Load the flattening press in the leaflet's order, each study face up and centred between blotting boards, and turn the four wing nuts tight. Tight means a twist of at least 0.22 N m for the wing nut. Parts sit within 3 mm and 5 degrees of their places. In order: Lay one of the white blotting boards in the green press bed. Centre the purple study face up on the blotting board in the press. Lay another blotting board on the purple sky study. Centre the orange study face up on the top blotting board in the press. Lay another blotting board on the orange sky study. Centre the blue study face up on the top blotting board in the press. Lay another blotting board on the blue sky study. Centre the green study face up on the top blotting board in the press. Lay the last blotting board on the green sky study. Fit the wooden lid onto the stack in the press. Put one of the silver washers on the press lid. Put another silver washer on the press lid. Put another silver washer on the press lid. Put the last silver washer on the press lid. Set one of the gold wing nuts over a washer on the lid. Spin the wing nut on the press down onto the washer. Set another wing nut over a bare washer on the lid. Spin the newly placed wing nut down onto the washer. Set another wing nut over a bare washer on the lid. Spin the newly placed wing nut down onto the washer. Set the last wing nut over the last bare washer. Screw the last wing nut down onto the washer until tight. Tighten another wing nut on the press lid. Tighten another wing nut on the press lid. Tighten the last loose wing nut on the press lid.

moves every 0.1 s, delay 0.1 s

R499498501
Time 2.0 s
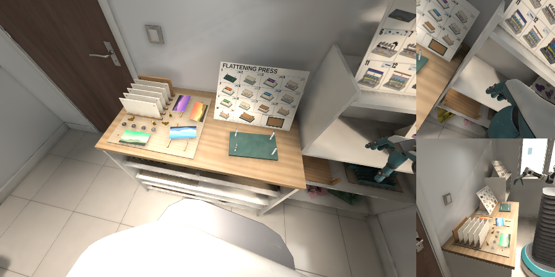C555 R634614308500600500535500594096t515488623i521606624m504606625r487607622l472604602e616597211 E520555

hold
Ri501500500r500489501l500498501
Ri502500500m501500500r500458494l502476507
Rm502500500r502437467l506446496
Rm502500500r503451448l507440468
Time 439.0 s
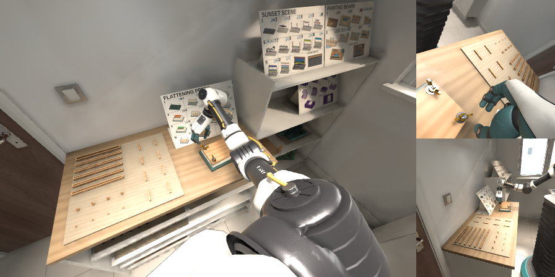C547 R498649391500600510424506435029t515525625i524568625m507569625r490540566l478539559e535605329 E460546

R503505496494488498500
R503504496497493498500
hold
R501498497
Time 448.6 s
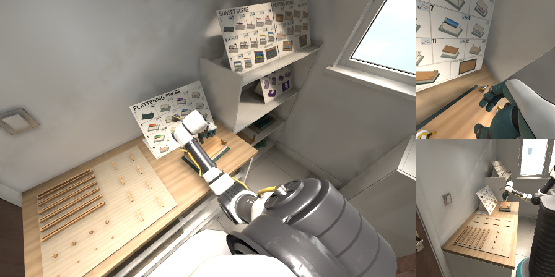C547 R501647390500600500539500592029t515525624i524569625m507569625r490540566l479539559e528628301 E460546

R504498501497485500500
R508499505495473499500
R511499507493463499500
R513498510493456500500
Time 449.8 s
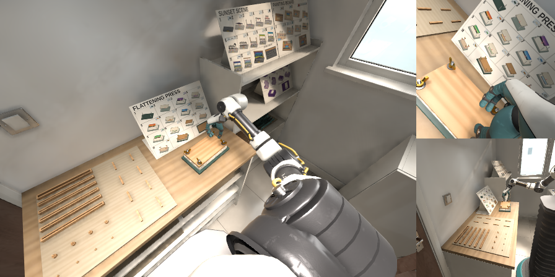C547 R516648397506599487411511544029t515525624i524569625m507569625r490540566l479539559e564607321 E460546

R514499503504459508500
R512500501506460506500
R510500500506462504500
R507500498505470502500
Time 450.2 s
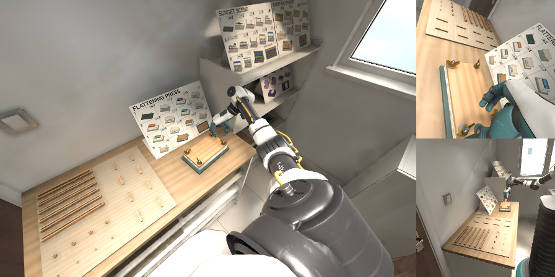C547 R522649399501600494401500488029t515525624i524569625m507569625r490540566l479539559e556600330 E460546

R504499497504479501500
R502499497502489500500
R501498497
hold
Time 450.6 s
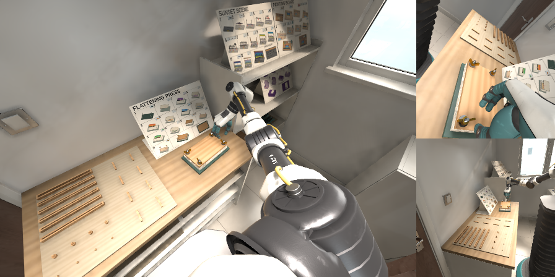C547 R524649400499600500410499457029t515525624i524569625m507569625r490540566l479539559e548595335 E460546

hold
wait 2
R500497498
hold
hold
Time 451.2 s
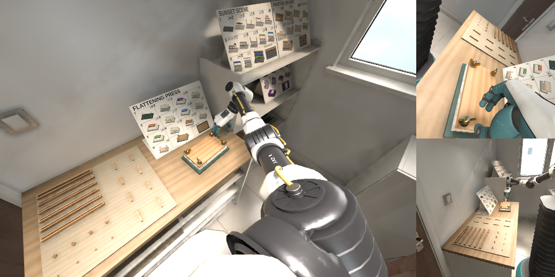C547 R524649400500600499410499456029t515525624i524569625m507569625r490540566l479539559e547595335 E460546

hold
R503504494501498500500t500504500i500495500m500496500
R506511492501496499500
R508517490501495499500t500504500m500496500
R506518491500495500500t500506499i499497499m499497499
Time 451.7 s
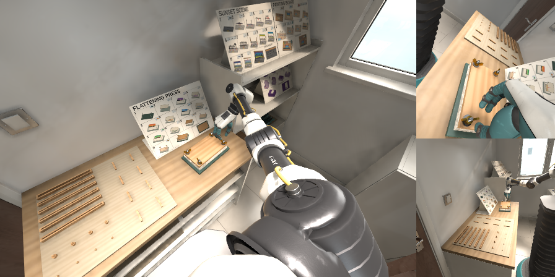C547 R525652399500600500411500454023t515528624i524565625m507566625r490540566l479539559e548596334 E460546

R504516493500497500500t500501500i500499500m500499500
R501511497501501500500t500506498i499497499m500497499r500500499l500500499
R500506498501513500500t500501501i500498501m500498501r500500501l501500500
R500501497500524500500t500507498i500497499m500497499r500500499
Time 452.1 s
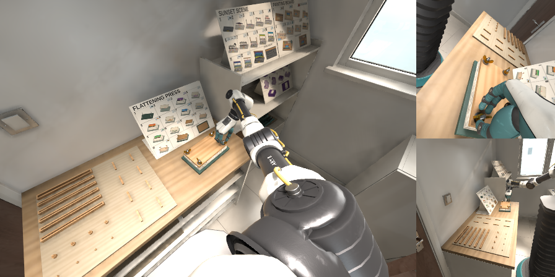C547 R527658397500600500413500450017t515531624i524563625m506563625r490540566l479539559e547597334 E460546

R501498496500530500500t501510497i500496498m500496498r500500497l500501498
R500497497500534500500t501511496i499496498l500500497
R499497498500540500500t502511497i499496499m499493498r500500497
R498497498500544500500t502510497i499496500m499491497r500500497l500500498
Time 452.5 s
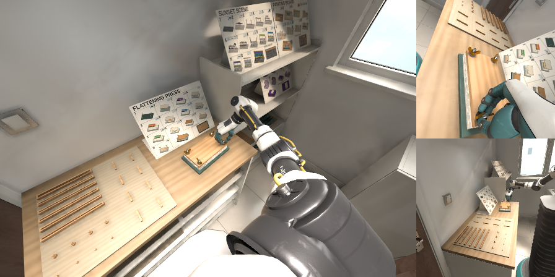C547 R527660397501600500401501487008t515537622i523558623m507562624r490540563l479539557e563603325 E460546

R497497498501543501500t501510497i500496499m499490496l501501498
R497498499501541501500t501511497i500496499m500489496r500500497l501501498
R498498499501540501500t501510497m500492497l500501498
R498498499501539501500t501506498i500500501m500494498r500501497l500500498
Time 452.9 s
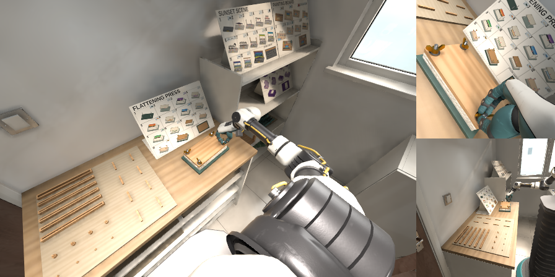C547 R526660397502600500411502545003t516539622i523554623m506560624r490540560l479540554e579604314 E460546

R498499499500539501500t500502500i500502501m500495499l500501498
R497499500500541500500t500499500i500503501m500496499
R498499500500545500500t500497501i501503501m500497499r499502499
R498499500500550500500t501496501i501503501m499498499r499501501l500500501
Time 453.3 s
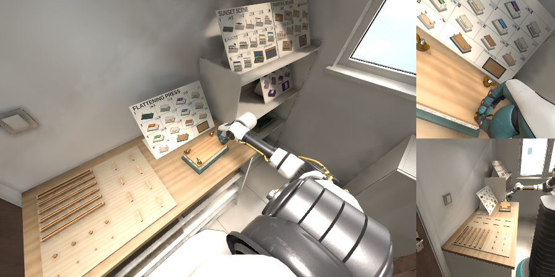C547 R526659397500600499448501585004t515539623i523556624m507561625r491541557l479541552e580609308 E460546

R499499500500554499500r500500502l500499502
R500499501500556499500i500502501r500499503l500499503
R501499500500558499500t501499500m500497499r500499504l501499503
R502500500500558499500i500501500m500497499l501499503
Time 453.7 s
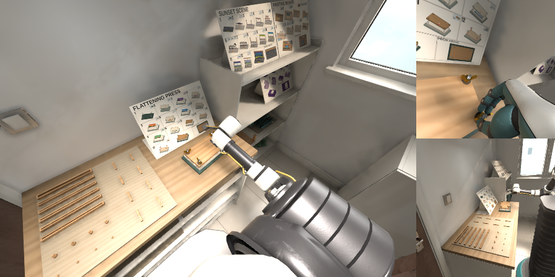C547 R526659398499600499518501598012t514534624i524559625m507562626r490541559l478540554e561623304 E460546

R502500499499556498500m499497499r500500503
R502499498499554499500i500501500m499497499l500500502
R501499497500537499500
R501499496500516499500t505504500i500499500m498495499
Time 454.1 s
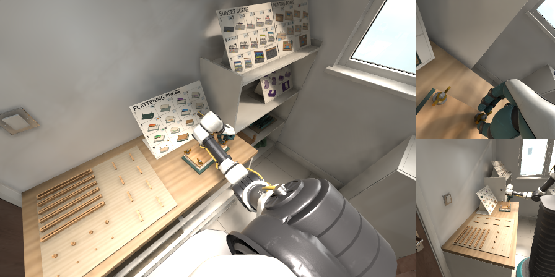C547 R526659398499600500583501556015t511532624i524560625m508564626r490541563l479539557e537623310 E460546

Rt505504500i500499500l500500499
Rr500500499
R502500496499503499500
R502500496499521500500t505502500m499495498
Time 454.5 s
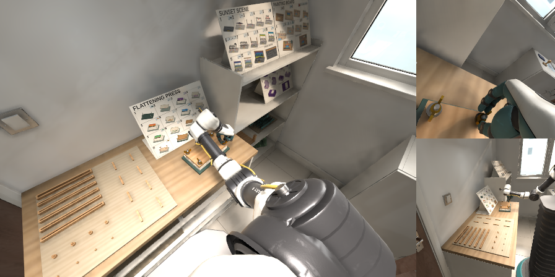C547 R526659398499600501590500544015t510532624i524559625m508565627r490541563l478540557e533622311 E460546

R503500496499541500500r500500501l501500501
R502500496499537500500t505502500i500501500m498496498
R501500495498519500500
Rr500499501
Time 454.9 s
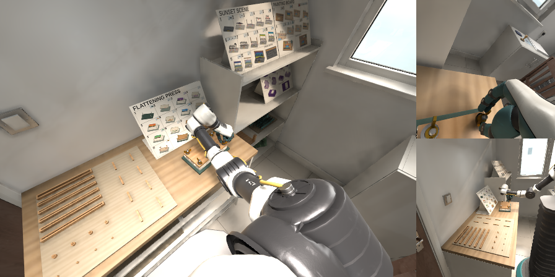C547 R527659398500600501600500506016t506531624i524559625m509565627r490541563l479539558e525615318 E460546

Ri500501500
Rt510502500l500500501
R501500494499508500500
R501500494499516500500
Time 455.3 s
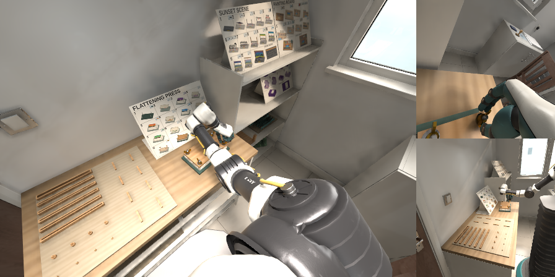C547 R527659398500600501600500502017t505531624i524560625m509566627r490540564l479539558e525614319 E460546

R501500494499515500500t510504500
Rt512506500i500499500m497494498l500500499
R500500493498504501500i500498500r500501498l500500498
hold
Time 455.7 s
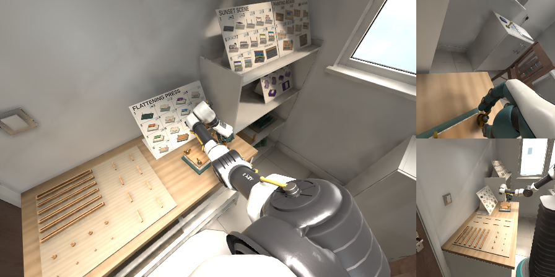C547 R527659398500600501599500489017t502531623i524561625m509566627r490540565l479539559e522611321 E460546

Rr500501498l500500498
Rt511505501i500501500m497494498
R500500493499495500500t511503501i500502500m497495498l501500500
R500500493499486500500t513499501i500504500m497497498r500500502l501500502
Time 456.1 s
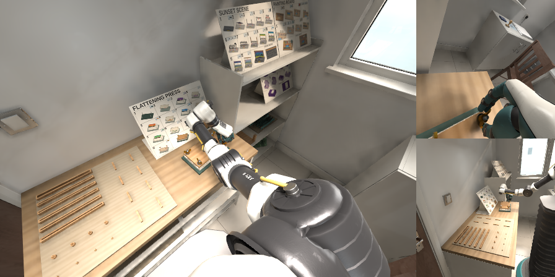C547 R527659398500600501599500488016t502532623i524559625m510566627r490541562l478539556e522611322 E460546

R500500493499473501500t512496501i500506500m497500498r500499503l500500502
R500500494498461501500i500505500m497500499r500499503l500500502
R500498495499455500500t510496501m497500499l500500502
R500496497500457500500t507498500r500500501
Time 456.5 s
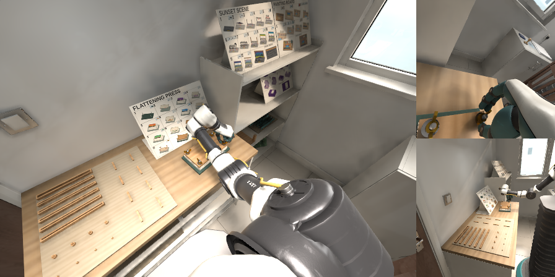C547 R527659398499600500597501523022t511529624i524565625m509567626r490540565l479539558e529619315 E460546

R500489498500469500500t502499500m498499499
R500481499500481500500t499497500i500504500m498502499
R501471497500491500500t498485500i500516500m499515500
R505462493t498483500i500518500m500518501
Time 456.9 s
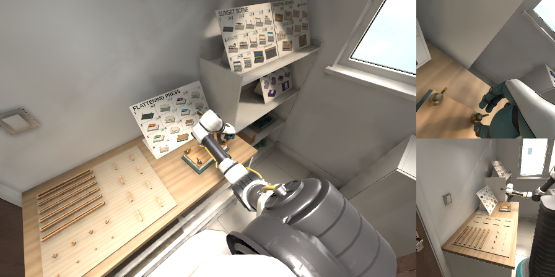C547 R526656398500600499577501564026t517526624i524567625m506567625r490540566l479539559e539624310 E460546

R510458487t499487500
R516462481m501505500
R517472479
R514482482
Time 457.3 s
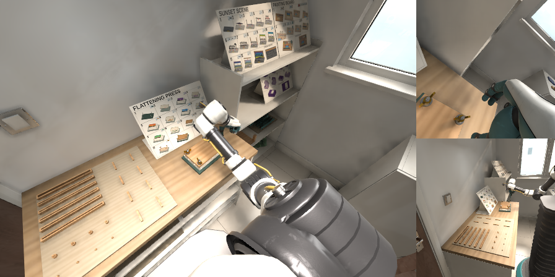C547 R531641393500600500575500566060t515510624i524584625m506584626r490540566l479539559e548622310 E460546

R508491488
hold
hold
hold
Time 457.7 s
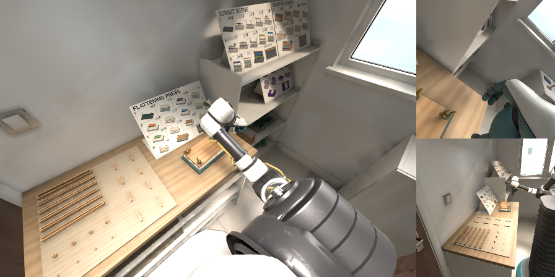C547 R534636388500600500575500566061t515509624i524585625m506585625r490540566l479539559e555621310 E460546

hold
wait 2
R499499500
hold
hold
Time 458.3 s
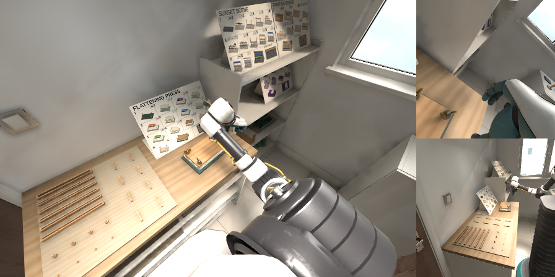C547 R534637388500600499575501566061t515509624i524585625m506585625r490540566l479539559e555621310 E460546

hold
R495500504500494500500t500511500i500490500m500490500
R489502510501487499500t500513500i500488500m500488500
R482506519501476498500t500512500i500488500m500488500
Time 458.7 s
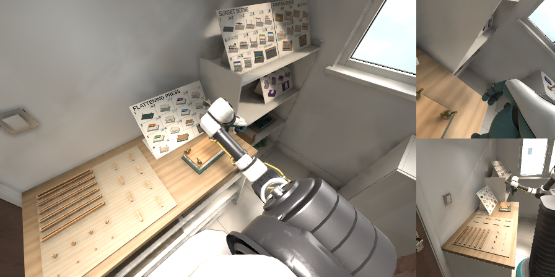C547 R534637389500600499575501566060t515509624i524584625m506584625r490540566l479539559e555621310 E460546

R476511527501466497500t500510500i500488500m500488500
R472515534502460497500t500509500i500495500m500495500
R470517536503457497500t500503500i500495500m500494500
R471519535503458497500t500501500i500499500m500499500
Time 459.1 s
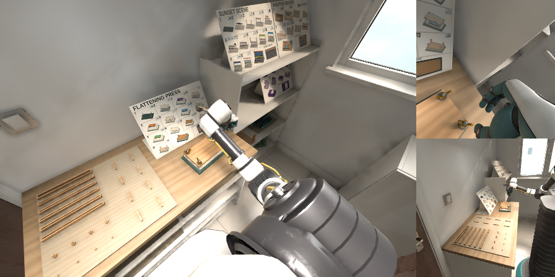C547 R525642400504600501538498592026t515526625i524567625m506567625r490540566l479539559e552621311 E460546

R473520532504462497500t501507498i500495499m500495498r500500499l500500499
R479518524504471498500t500501500i500499500m500499500r499500500l500499500
R486513515503480499500t501508498i499496499m500496499r500500499l500500499
R494506506502490499500t501513496i499494498m500493498r500500497l501500497
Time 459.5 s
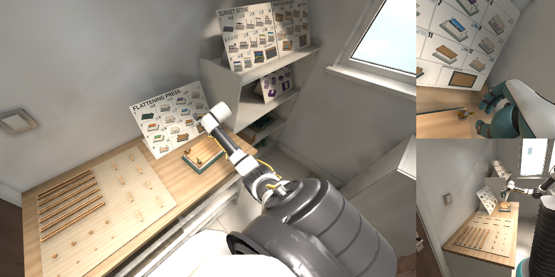C547 R515650413506600507487494599017t515531624i524564625m506563625r490540565l478539559e547620314 E460546

R498501501t500498500i500500501m500501500r500500501l501500501
R500498499t499493502i501503501
Rr500500502l500500502
hold
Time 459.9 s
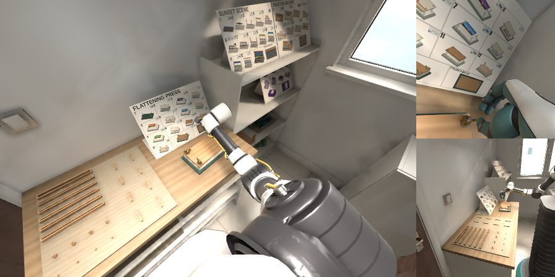C547 R513652415507599509478493597011t516535623i523562625m506561624r490540565l479539559e546619314 E460546

R497502496
R494506494
R492512493501499501500
R494514494
